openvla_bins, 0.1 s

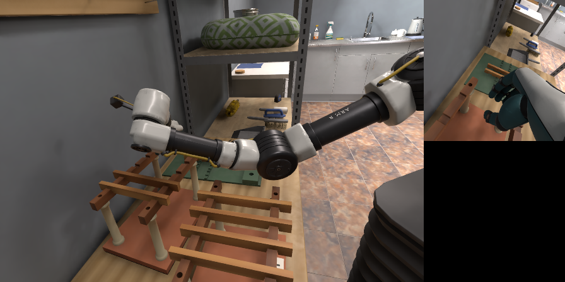R -159 20 706, -20 79 58, 27 -52 81, 23, tips 15 27 125, 21 66 126, 4 66 125, -13 66 121, -28 69 110. Base. Camera 583, -9 -88 -47

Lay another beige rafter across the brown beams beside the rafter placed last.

135 122 143 128 128 128 62 128 128 128 128 128 128 128 128 128 128 128 128 128 128 128 128 128 128
